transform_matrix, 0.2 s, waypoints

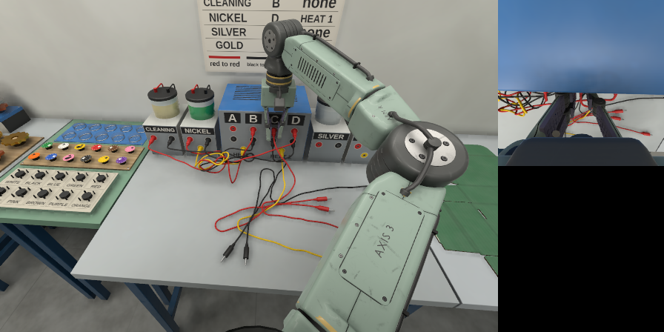R 810 -32 930, 3 0 -100, 1 -100 0, 17. Base. Camera 240 5 1300, 75 5 -66, 6 -100 0
matrix: 1.000 0.014 0.028 0.810 0.014 -1.000 0.003 -0.032 0.028 -0.002 -1.000 0.930; gripper: 0.017
base: 0.000 0.000 0.000

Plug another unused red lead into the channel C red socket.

matrix: 0.999 0.013 0.030 0.810 0.013 -1.000 0.001 -0.033 0.030 -0.001 -1.000 0.929; gripper: 0.020
